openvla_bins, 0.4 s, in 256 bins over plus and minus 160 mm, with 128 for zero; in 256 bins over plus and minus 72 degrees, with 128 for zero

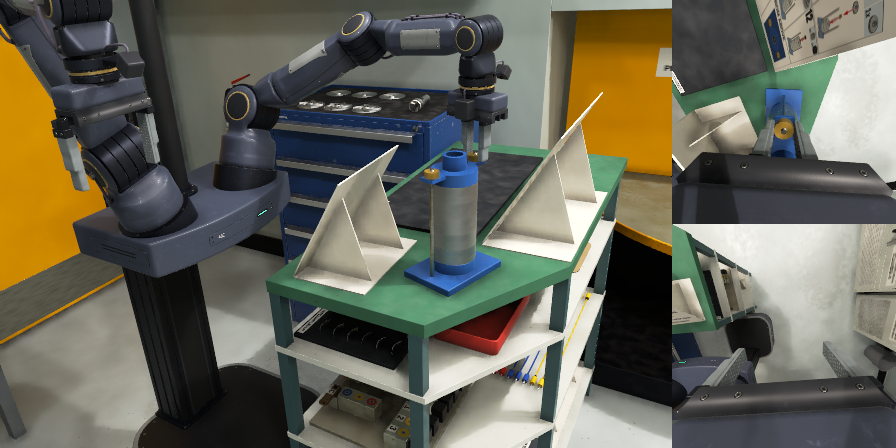R -305 -79 796, 7 91 42, -54 39 -75, 110. L 277 -140 1128, 8 91 42, 60 29 -74, 27. Base. Camera 1453, -7 -91 -42

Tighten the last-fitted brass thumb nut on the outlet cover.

128 128 128 128 128 128 255 128 128 128 128 128 128 96 128 128 128
